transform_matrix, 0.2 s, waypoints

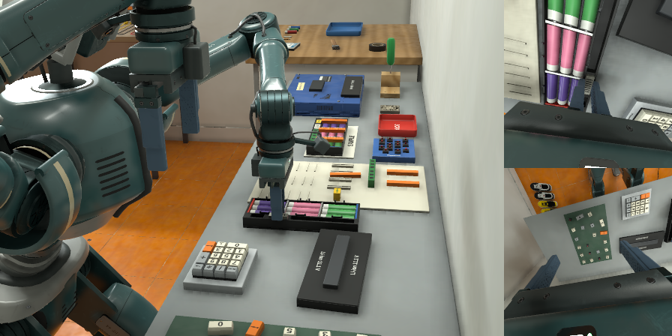R 319 -265 327, 0 0 -100, 0 100 0, 110. L 363 132 35, 0 0 -100, 1 -100 0, 13. Base. Camera 564 -907 577, -21 89 -39, 98 22 -4
right matrix: -1.000 0.000 0.000 0.319 0.000 1.000 0.000 -0.265 0.000 0.000 -1.000 0.327; gripper: 0.110
left matrix: 1.000 0.014 0.003 0.363 0.014 -1.000 -0.001 0.132 0.003 0.001 -1.000 0.035; gripper: 0.013
base: 0.000 0.000 0.000

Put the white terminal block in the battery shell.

right matrix: -1.000 0.000 0.000 0.319 0.000 1.000 0.000 -0.264 0.000 0.000 -1.000 0.327
left matrix: 1.000 0.014 0.009 0.362 0.014 -1.000 -0.005 0.132 0.009 0.005 -1.000 0.035; gripper: 0.020
